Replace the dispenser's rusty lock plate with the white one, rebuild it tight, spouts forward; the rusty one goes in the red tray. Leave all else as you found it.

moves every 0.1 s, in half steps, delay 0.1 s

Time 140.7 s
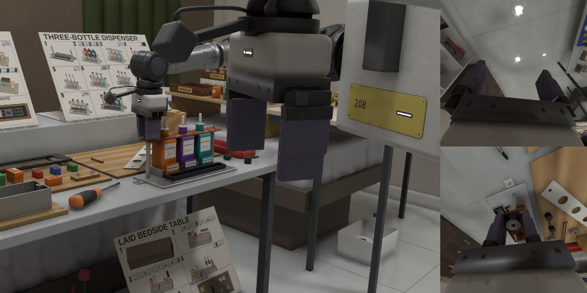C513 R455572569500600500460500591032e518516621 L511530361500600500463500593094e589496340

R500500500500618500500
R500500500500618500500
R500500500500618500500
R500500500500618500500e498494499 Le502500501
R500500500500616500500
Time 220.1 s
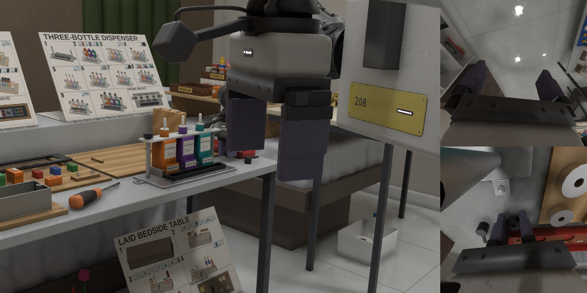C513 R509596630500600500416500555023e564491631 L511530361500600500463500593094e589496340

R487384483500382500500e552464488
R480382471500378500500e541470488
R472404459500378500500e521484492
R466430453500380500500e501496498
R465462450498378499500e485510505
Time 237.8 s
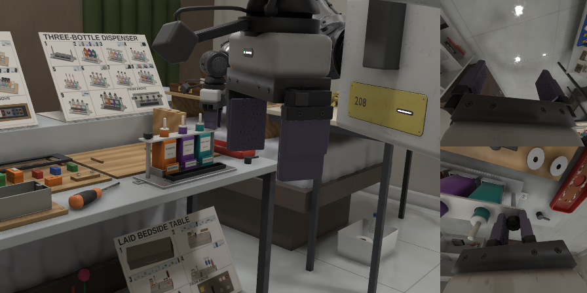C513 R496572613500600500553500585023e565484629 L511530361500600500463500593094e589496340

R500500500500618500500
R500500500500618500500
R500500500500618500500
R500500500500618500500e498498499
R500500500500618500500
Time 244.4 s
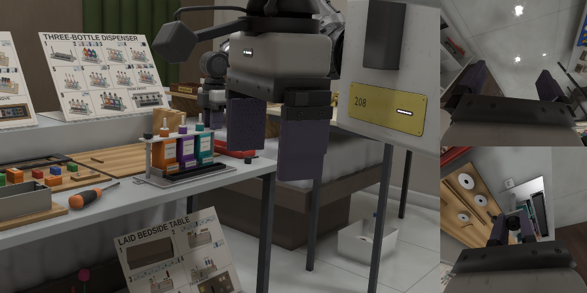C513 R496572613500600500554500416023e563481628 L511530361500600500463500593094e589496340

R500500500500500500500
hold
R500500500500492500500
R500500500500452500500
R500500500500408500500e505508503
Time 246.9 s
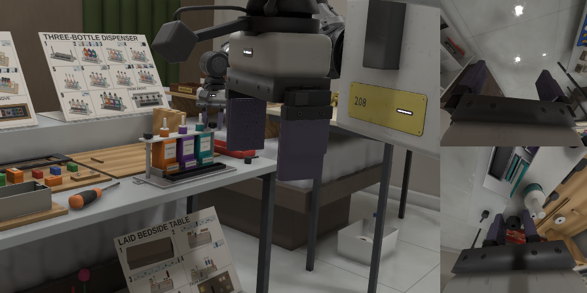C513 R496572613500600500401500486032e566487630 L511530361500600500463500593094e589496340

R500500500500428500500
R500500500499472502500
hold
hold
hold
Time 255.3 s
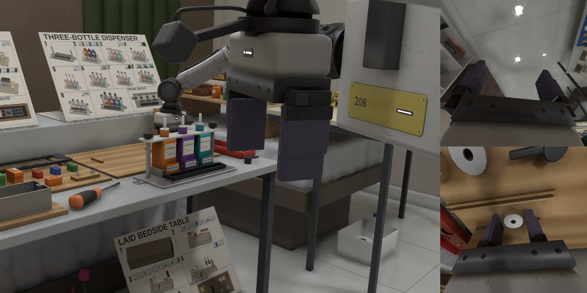C513 R463597643500600500434500425044e531510627 L511530361500600500463500593094e589496340

R502508501500500500460
R500502500499500502460
R500500500499500502460
R500500500500500500466
hold
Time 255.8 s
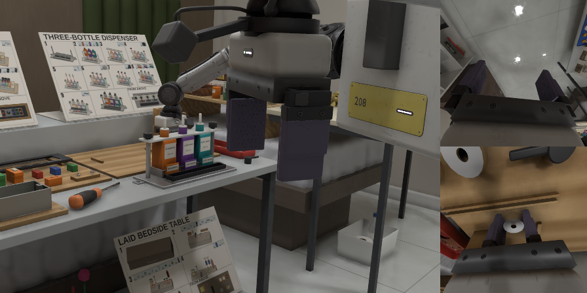C513 R463598643500600500434500425033e531510627 L511530361500600500463500593094e589496340

hold
hold
R500490500
R500476500
R500444500500496500500
R500414500500492500500
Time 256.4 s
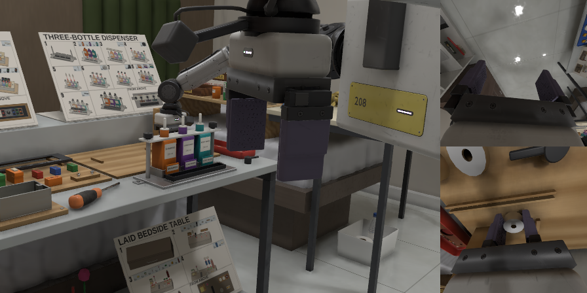C513 R463595643500600500434500425033e532509627 L511530361500600500463500593094e589496340

R500392500500484500500
R500386496500474500500e536480511
R501386475500460500500e534486510
R502394452500450500500
R501418423500440500500
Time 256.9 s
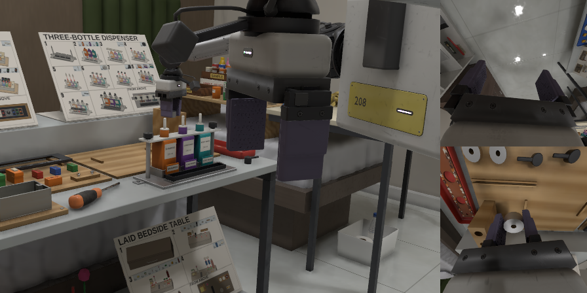C513 R463564638499600500458500409033e543502630 L511530361500600500463500593094e589495340

R502448400498436499500
R502476383499436497500
R503494379498440499500
R504502377498450499500
R503502379498464499500
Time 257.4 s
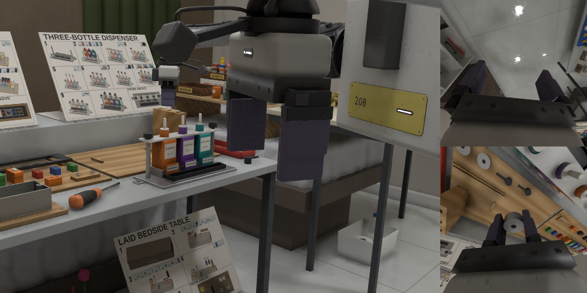C513 R464557610500600500510500400033e543502630 L511530361500600500463500593094e589495340

R503502379498476499500
R502502383498486499500
R503502398
R502504418
R501504449500500500500
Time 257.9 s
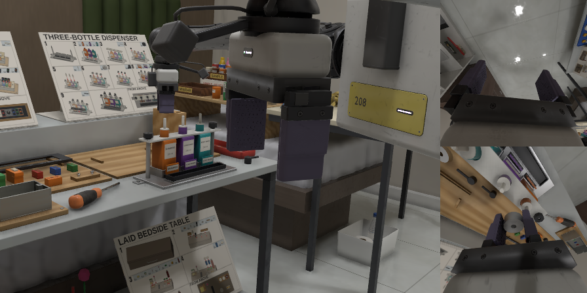C513 R465557582500600500522500402033e533506627 L511530361500600500463500593094e589495340

R501504475
R501504491
hold
hold
hold
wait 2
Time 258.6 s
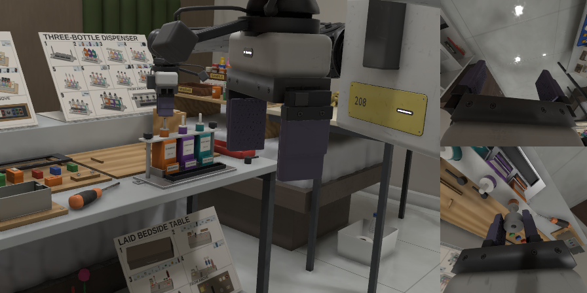C513 R465558579500600500522500402033e531507627 L511530361500600500463500593094e589495340

hold
R500504500
R500508500
R500516500
R499524502
R499530502
R500530500
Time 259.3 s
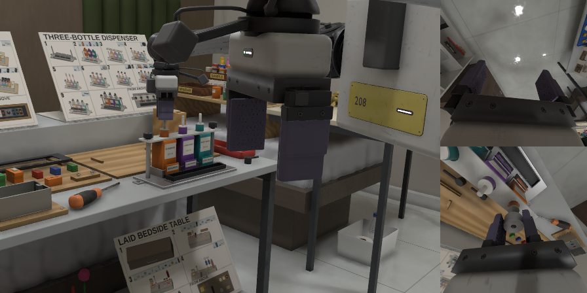C513 R465561579500600500522500402033e531507627 L511530361500600500463500593094e589495340

R501530498
R500528500
R500520500
R500512500500508500500
R500504500500548500500
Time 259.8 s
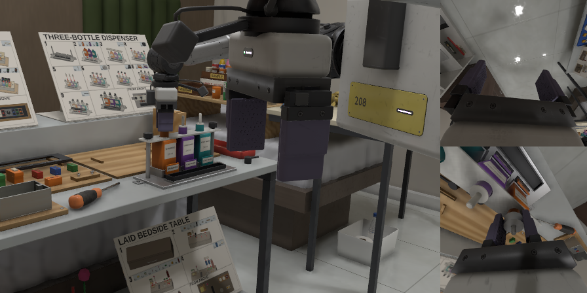C513 R465568579500600500521500402033e530507626 L511530361500600500463500593094e589495340

R500502500500590500500
R500500500500612500500
R500500500500618500500
R500500500500620500500
R500500500500618500500e501504503
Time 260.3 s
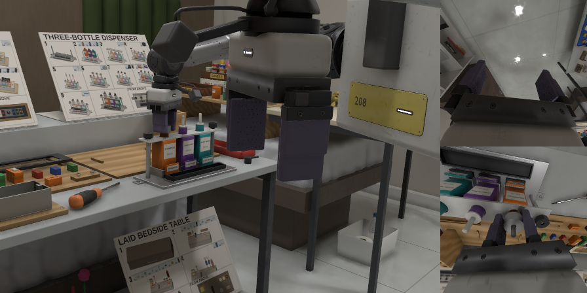C513 R465569579500600500440500420033e530507626 L511530361500600500463500593094e589495340

R500500500500618500500
R500500500500618500500
R500500500500618500500
R499500502500618500500
R499500502500620500500
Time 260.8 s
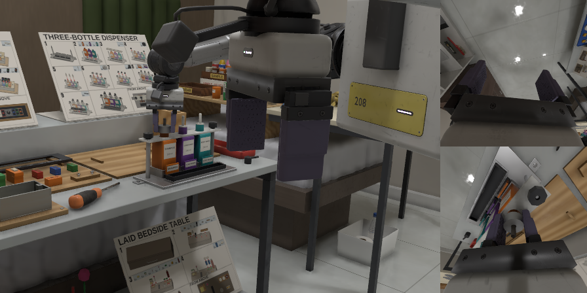C513 R465569579500600500401500513033e530508626 L511530361500600500463500593094e589496340

R500500500500620500500
R500500500500618500500
R500500500500618500500
R499500502500620500500
R500500500500620500500e499506502
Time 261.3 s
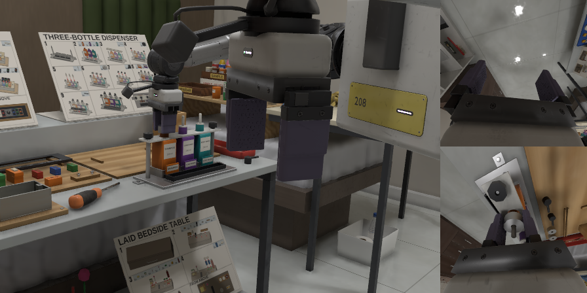C513 R465569579500600500463500593033e530507626 L511530361500600500463500593094e589496340

R500500500500620500500
R500500500500618500500
R499500502498618499500
R500500500500618500500
R500500500500620500500
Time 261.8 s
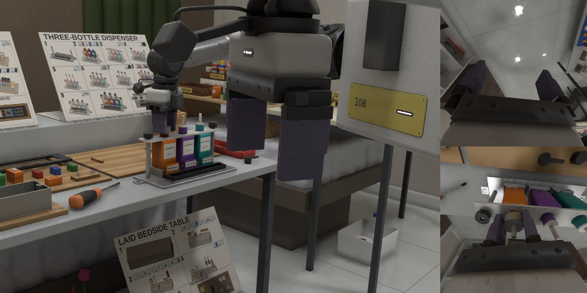C513 R464569579500600500564500577033e529508626 L511530361500600500463500593094e589496340

R500500500500620500500
R502500501499618502500
R500500500499618502500
R500500500500620500500
R500500500500610500500
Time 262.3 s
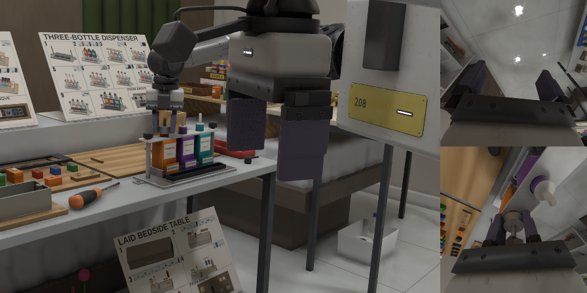C513 R465569579500600500598500481033e530507626 L511530361500600500463500593094e589496340

R500500500500570500500
R500500500500528500500
R500500500500506500500
hold
hold
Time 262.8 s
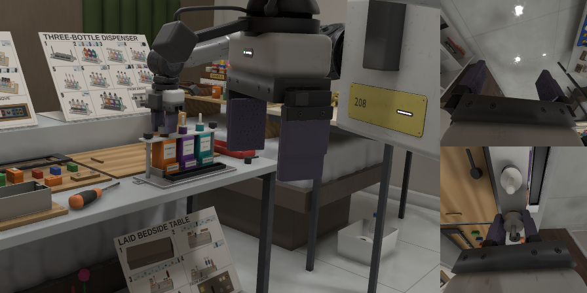C513 R465569579500600500581500442033e529507626 L511530361500600500463500593094e589496340

R500500500500500500510
R500500500500500500507
hold
hold
R500500500500492500500
R500500500500452500500
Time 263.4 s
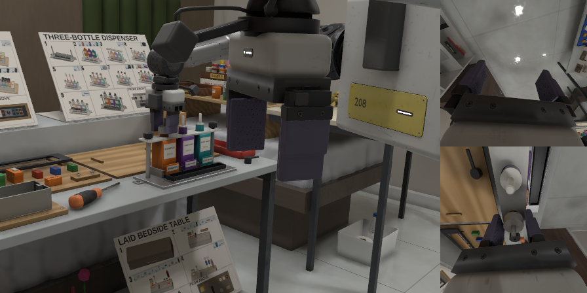C513 R465569579500600500582500442040e529507626 L511530361500600500463500593094e589496340

R500500500500410500500
R500500500500386500500
R500500500500382500500
R500500500500380500500
R500500500500380500500
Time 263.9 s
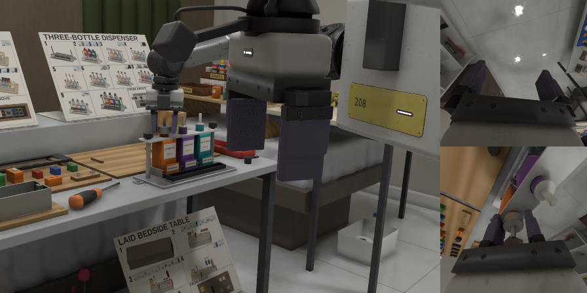C513 R465570579500600500597500523040e529507626 L511530361500600500463500593094e589496340

R500500500500382500500
R500500500500382500500
R499500502500380500500
R499500502500380500500
R500500500500382500500
